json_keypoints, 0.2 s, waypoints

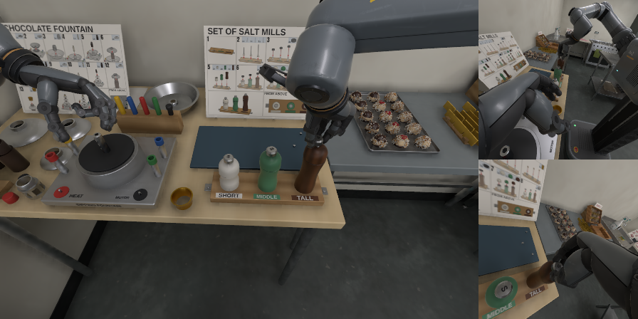R 484 -166 1060, 0 1 -100, 65 -76 -1, 16, tips 16 29 124, 25 62 124, 6 62 124, -13 42 57. L 455 293 1113, -65 -31 -70, -43 90 0, 56, tips 16 -10 124, 27 -83 125, 6 -83 124, -13 -40 67. Base. Head 0 49. Camera 128 1 1394, 66 0 -75, 0 -100 0
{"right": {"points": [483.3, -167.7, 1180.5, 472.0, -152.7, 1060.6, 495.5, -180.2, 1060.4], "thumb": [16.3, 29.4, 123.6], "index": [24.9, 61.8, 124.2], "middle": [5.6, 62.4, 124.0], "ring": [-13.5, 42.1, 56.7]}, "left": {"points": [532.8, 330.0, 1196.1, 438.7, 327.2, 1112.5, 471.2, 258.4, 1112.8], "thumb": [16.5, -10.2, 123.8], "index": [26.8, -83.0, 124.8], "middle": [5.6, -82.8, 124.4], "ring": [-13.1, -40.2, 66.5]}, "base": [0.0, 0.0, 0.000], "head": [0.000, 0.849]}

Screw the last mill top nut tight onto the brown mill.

{"right": {"points": [485.1, -167.6, 1178.3, 480.6, -156.4, 1058.5, 489.0, -176.3, 1058.2], "thumb": [18.4, 45.5, 119.4], "index": [23.9, 54.9, 122.4], "middle": [5.6, 55.4, 122.0], "ring": [-13.5, 42.9, 56.0]}, "left": {"points": [533.3, 329.7, 1195.9, 439.2, 326.8, 1112.4, 471.7, 258.2, 1112.7], "thumb": [16.6, -9.5, 123.9], "index": [27.3, -83.1, 124.8], "middle": [5.6, -82.9, 124.5], "ring": [-13.3, -40.1, 66.6]}, "base": [0.0, 0.1, 0.000]}
